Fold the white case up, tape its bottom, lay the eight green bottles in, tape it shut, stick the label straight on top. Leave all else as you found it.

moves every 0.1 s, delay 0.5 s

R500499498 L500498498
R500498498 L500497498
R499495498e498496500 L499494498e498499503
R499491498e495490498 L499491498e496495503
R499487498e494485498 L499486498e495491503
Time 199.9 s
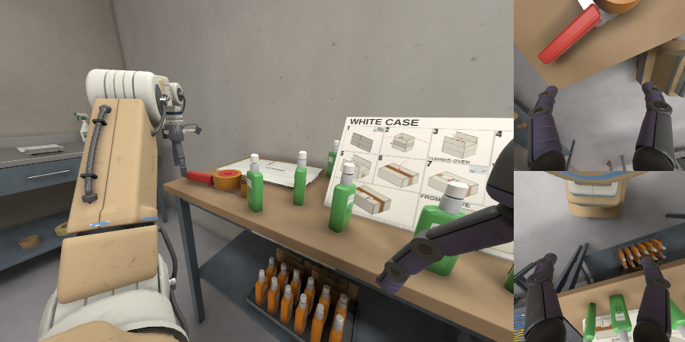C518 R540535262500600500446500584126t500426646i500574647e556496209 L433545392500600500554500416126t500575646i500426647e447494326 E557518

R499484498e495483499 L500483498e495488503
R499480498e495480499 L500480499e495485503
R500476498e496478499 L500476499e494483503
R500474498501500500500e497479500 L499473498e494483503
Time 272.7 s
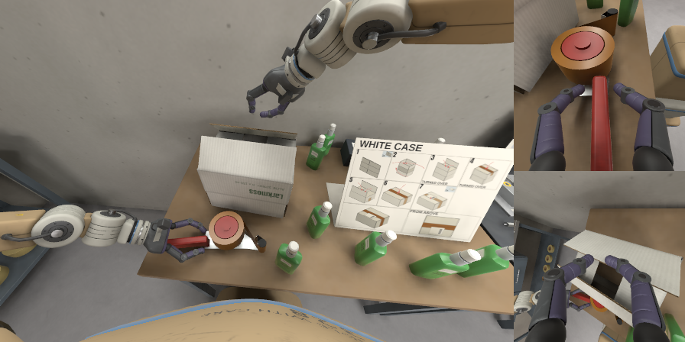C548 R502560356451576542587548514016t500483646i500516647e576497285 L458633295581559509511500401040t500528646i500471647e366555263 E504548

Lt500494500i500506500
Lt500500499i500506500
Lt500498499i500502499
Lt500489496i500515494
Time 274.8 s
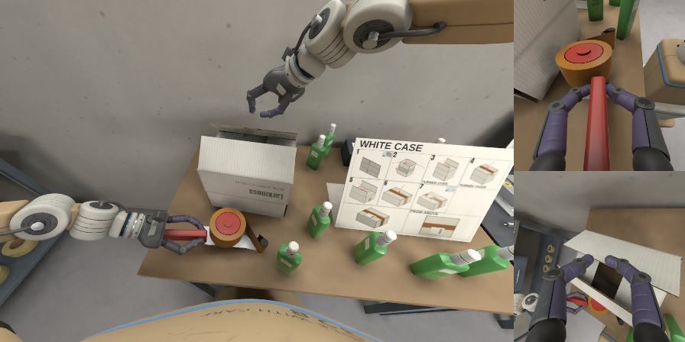C548 R502560356451576542587548514016t500483646i500516647e576497285 L459619296580559509511500401015t500515645i500483646e364548259 E504548

L497485500503504500500
L494472502506509501500
L490458504509513503500
L489450504511515506500
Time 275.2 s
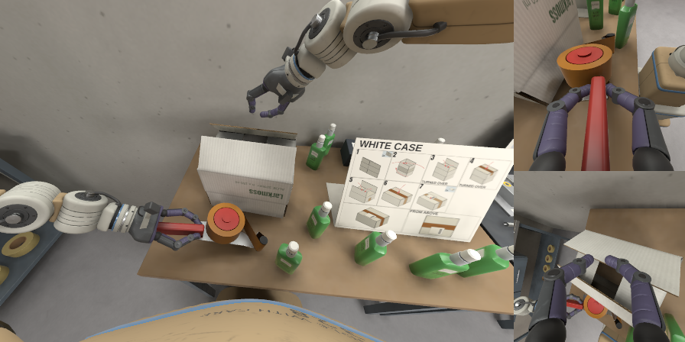C548 R502560356451576542587548514016t500483646i500516647e576497285 L459613296580559509511500401015t500515645i500483646e363547258 E504548

L488445505512515508500
L488444504512513510500
L487443504512511512500
L488444504511508514500e508475516
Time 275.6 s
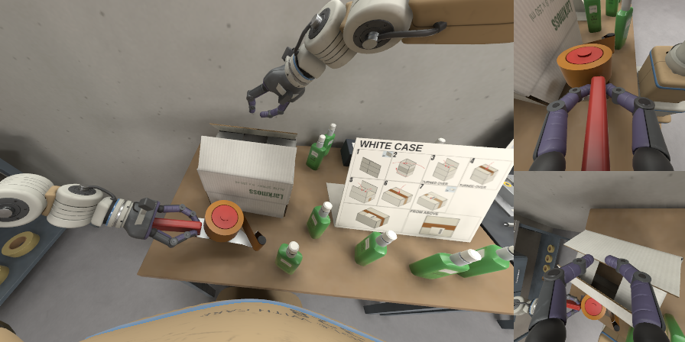C548 R502560356451576542587548514016t500483646i500516647e576497285 L457606296580560505502505400015t500515645i500483646e362543257 E504548

L489444504511505514500e511470517
L489443504511502514500e513467517
L488443503511499514500e514461512
L489444502511497514500e516453505
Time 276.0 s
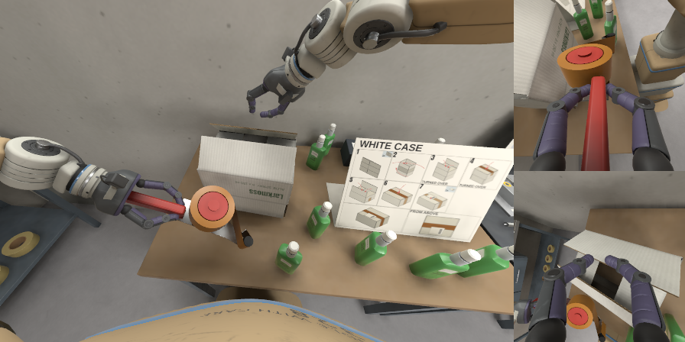C548 R502560356451576542587548514016t500483646i500516647e576497285 L451585298571570501481521404015t500515645i500483646e362535258 E504548

L491454502509496511500e514457498
L493464501507495508500e511466493
L496480500504496504500e507480494
Li500537478
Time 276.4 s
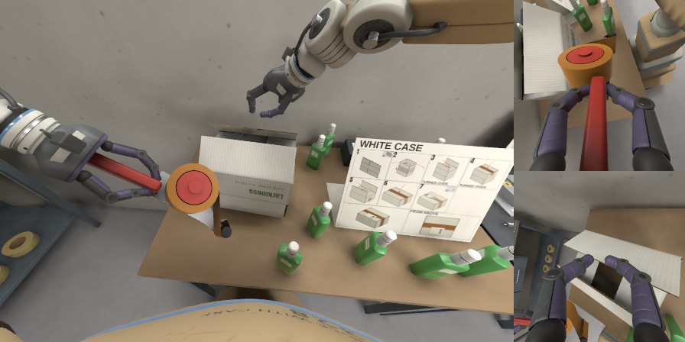C548 R502560356451576542587548514016t500483646i500516647e576497285 L445562301555583510470530410015t500515645i500483647e367521264 E504548

L501497500
hold
B500500499
B498500490
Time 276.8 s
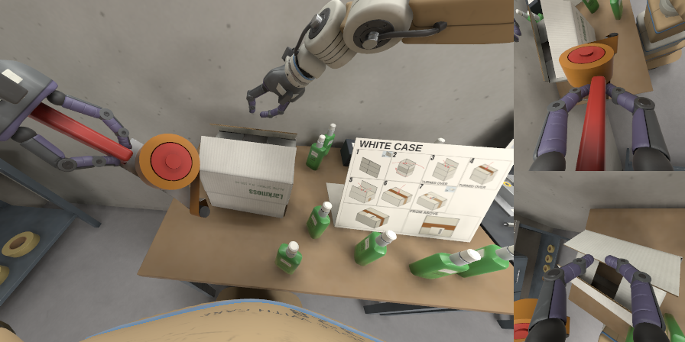C548 R502560356451576542587548514016t500483646i500516647e575497285 L441546302541588523470536412015t500515645i500483647e371507262 E504548

B496500473
B494500456
B492501444
B490501437
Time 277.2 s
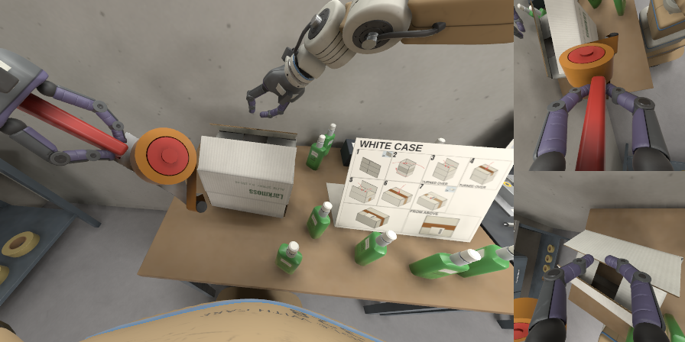C548 R502560356451576542587548514016t500483646i500516647e576497285 L440545303540589523471536411015t500515645i500483647e371507262 E504548

B490501438
B492500446
B494500462
B497500480
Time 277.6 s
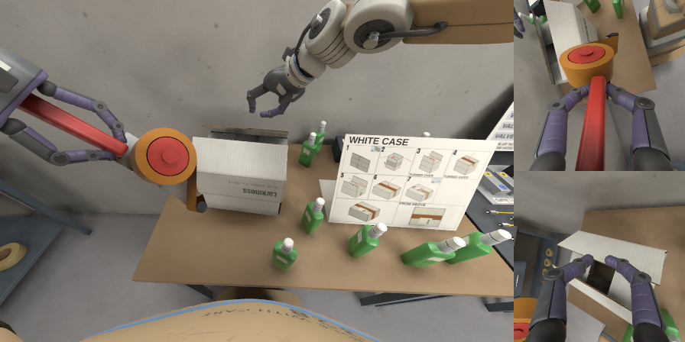C548 R502560356451576542587548514016t500483646i500516647e577497283 L441545302540589523471536412015t500515645i500483647e372507264 E504548

hold
hold
hold
L502497497
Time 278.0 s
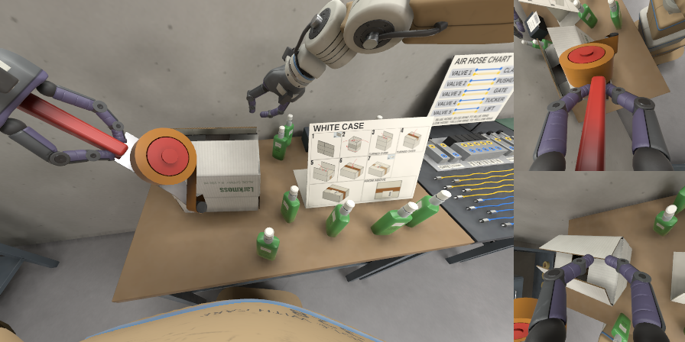C548 R502560356451576542587548514016t500483646i500516647e576497285 L440545303540589523471536412015t500515645i500483647e371507263 E504548

hold
hold
hold
R502500492503497499500t500497500i500503500
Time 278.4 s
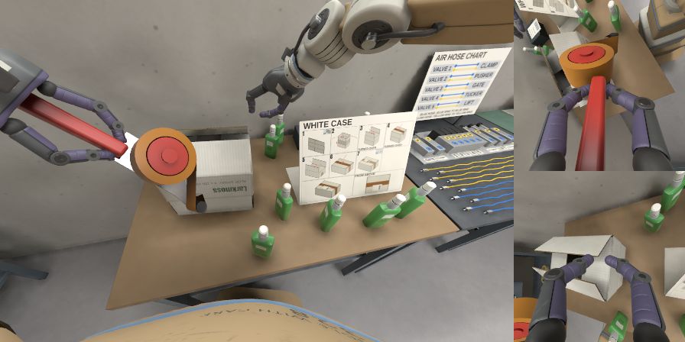C548 R502560356451576542587548514016t500483646i500516647e576497285 L440546303540589523471536411015t500515645i500483647e371507262 E504548

R503501485507495499500t500485500i500515500
R504502478512492498500t500474500i500527500
R504503473514490497500t500466500i500535500
R502503468515489497500t500462500i500538500
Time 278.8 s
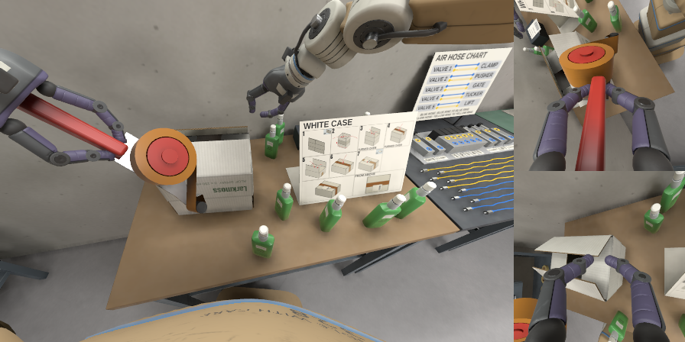C548 R502560356451576542587548514016t500483646i500516647e575497285 L440545302540589523471536412015t500515645i500483647e371507262 E504548

R500503467515489497500t500470499i500531499
R498502467515488497500t500484499
R498502468514488497500t500494499
R496502467515488497500
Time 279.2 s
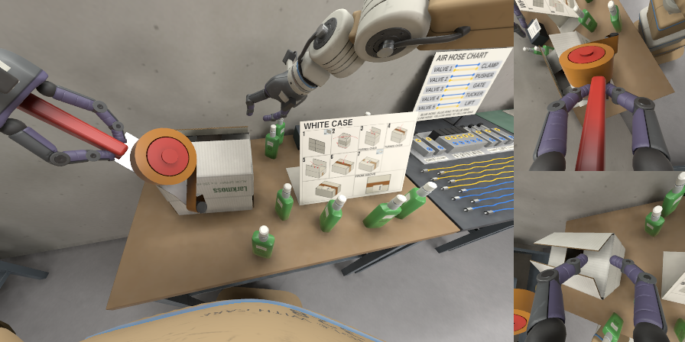C548 R503561350449572547586543527054t500463647i500534647e582495282 L441545302540589523471536412015t500515645i500483647e371507262 E504548

R495503467515489497500e501497497
R493504467515489497500e497498499
R492505468515489497500 L502497499
R491506467515488497500 L509493505502503500500
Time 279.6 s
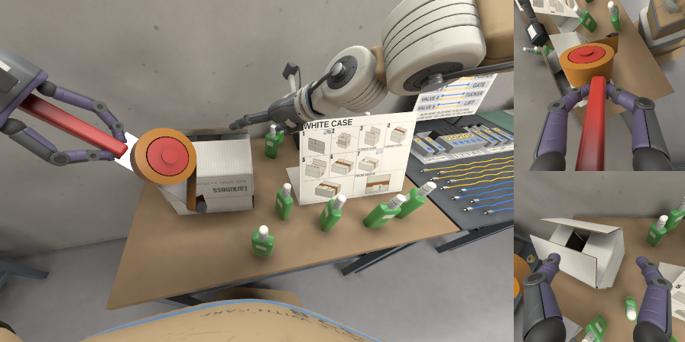C548 R502562337444563553582530549124t500429646i500569647e588492279 L440545302540589523471536412015t500515645i500483647e371507262 E504548

R490507470513489497500 L519489513504506501500e514482508
R494505480509493498500 L529483521507509503500e523471508
L534479527509511503500e530466508
L535478529509513503500t500477489i500537477e533470512
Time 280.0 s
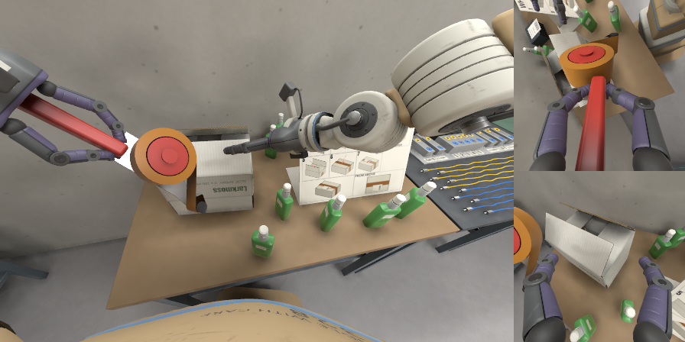C548 R499564324438554557573514567126t500428646i500570647e587491279 L440545303540589523471536412015t500515645i500483647e371507262 E504548

L535477530510513503500e535475516
L534478531511514503500e537479517
L534478531511515504500
L533480530511515504500
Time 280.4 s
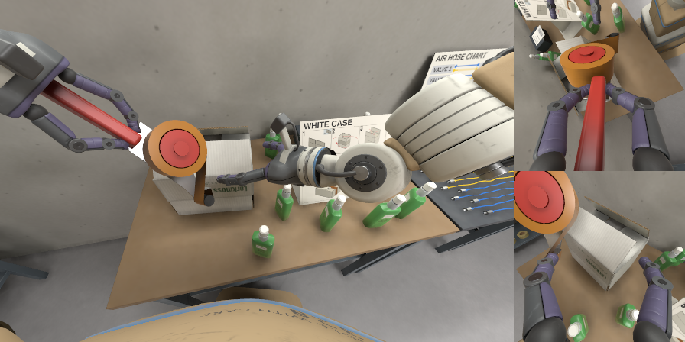C548 R495566315433547557564499576126t500428646i500570647e585493281 L449541310539589524461540417015t500515645i500483647e381496266 E504548

L533481529511514503500
L532483528511514503500
L531484527511515504500
L530486524511515504500
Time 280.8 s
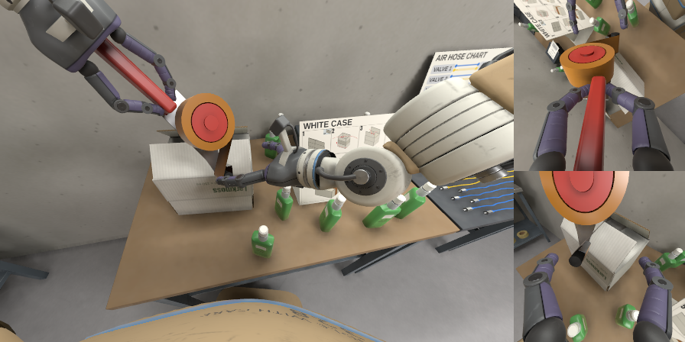C548 R495566315433547557564500576126t500428646i500570647e585493281 L463533323539588527443546432015t500515645i500483647e396486272 E504548

L531488523511515504500
L531491520511514503500
L532492518511514503500
L533493515510515504500
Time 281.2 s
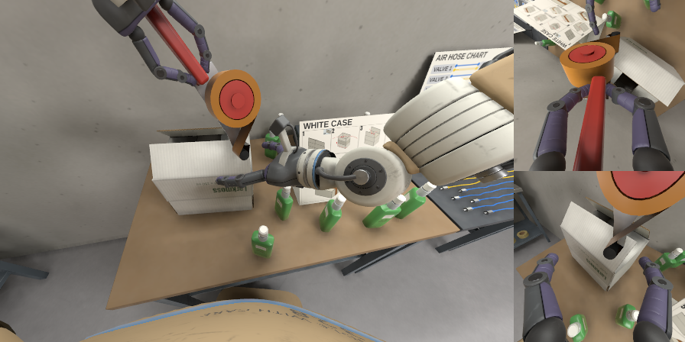C548 R495566314433547557564500576126t500428646i500570647e585493281 L476527336539587531427550453015t500515645i500483647e412482277 E504548

R497499500 L532495512510514504500
R485499511 L520496505507508502500
R471499522 L507497500
R464498528e473509511 L498497499
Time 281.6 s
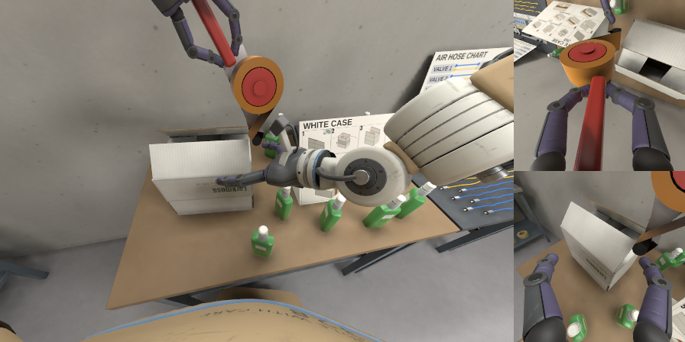C548 R495566314432547557564500576126t500428646i500570647e584493281 L489523346541585534416550477015t500515645i500483647e427481279 E504548

R462498529e471510510
R463498529e471513510
R464498529e471516509 L500498498500500499500
R464498530e469517508
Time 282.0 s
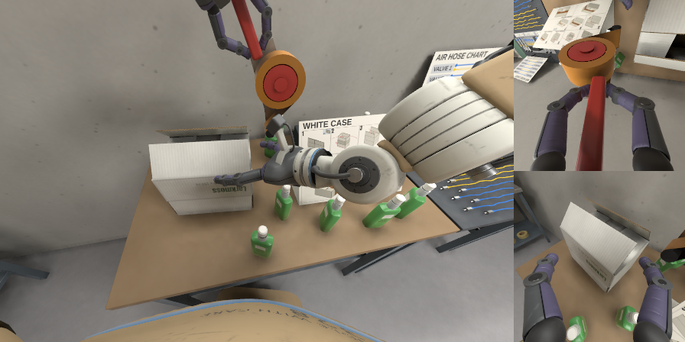C548 R491566318432547557564500576126t500428646i500571647e579495283 L499522350541583537411546496015t500515645i500483647e436482280 E504548

R464498529
R464498529
R467498527
R479498517e482518504
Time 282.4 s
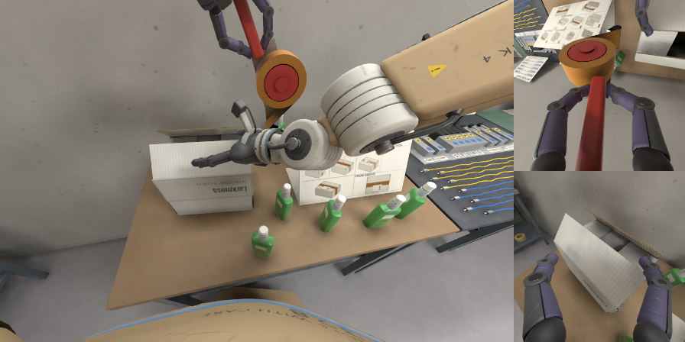C548 R476566330433547557564500577126t500428646i500571647e567499286 L499522350542583537412546496015t500515645i500483647e436482280 E504548

hold
hold
hold
hold
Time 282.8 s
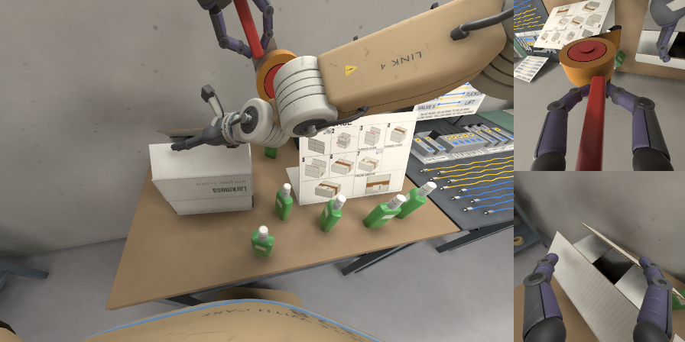C548 R461566343433547557564500577126t500428646i500571647e554507288 L499522350542583537412547496015t500515645i500483647e436482280 E504548

hold
R500499500 L500498498
L500498497
hold
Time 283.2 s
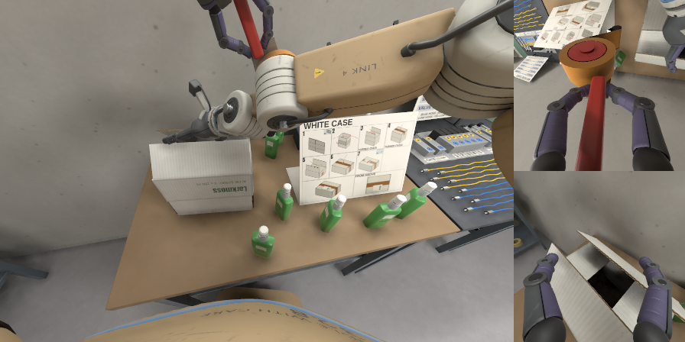C548 R457566346432547557564500577126t500428646i500571647e553509289 L499522350542583537412547496015t500515645i500483647e436482280 E504548

hold
hold
R502510498501500501500 L501509497505497500500t500472485i500545468
R502523497501500502500e502522510 L501519495510495500500t500470483i500546465
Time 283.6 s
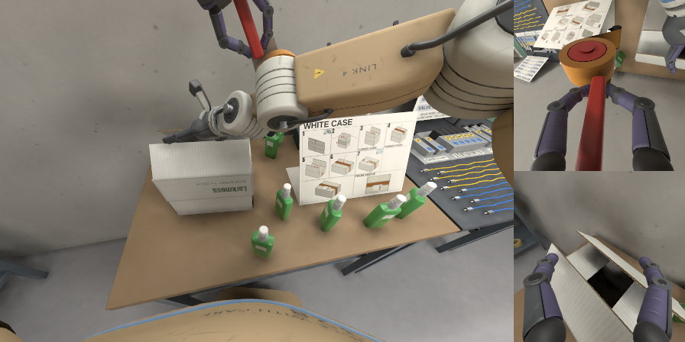C548 R457566347432547557564500577126t500428646i500571647e552509289 L499522350542583537412547496015t500515645i500483647e436482280 E504548

R500529497502500502500e504530512 L500522495508497500500i500547465
R500528498502500502500 L500522497
R501527498502500502500 L501524498
R502526498501500502500t500501500 L501525498
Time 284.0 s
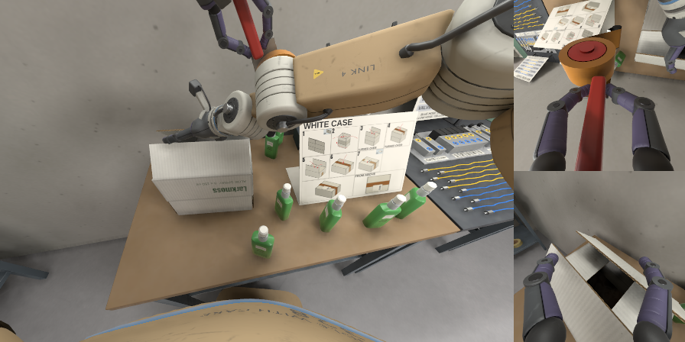C548 R457566347432547557564500577126t500428646i500571647e552510289 L499522350542583538412547496015t500515645i500483647e434482280 E504548

R501523498501500502500 L501525498
R501519498501500501500t500502501e501521504 L500525498
R501515498501500500500e503520504 L500524498e497510509
R501512499e503517503 L499524498e497509508
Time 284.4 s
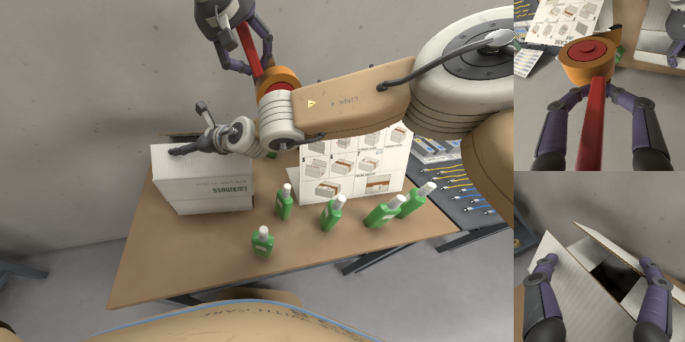C548 R457578346431543558564500576126t500427646i500571646e553520293 L499533350539579547411546497015t500515645i500483647e427485284 E504548

R501510498i500500501 L492523498
R501510498 L485522497
R501512498 L482517497500500500500
R501511498t500499499 L485511498500500502500
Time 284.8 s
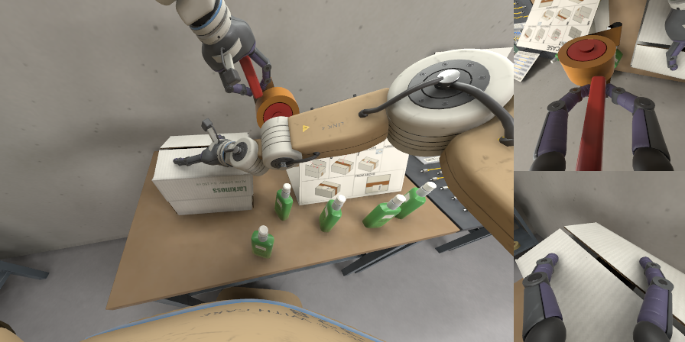C548 R457586346430540559565500576126t500429646i500571646e554528295 L499544350539579546411546497015t500515645i500483647e424489288 E504548

R502512498 L490505499499500509500
Rt500498499 L494501499499500515500
R503512498 L499497499499500519500
R504512498 L500497499498499520500
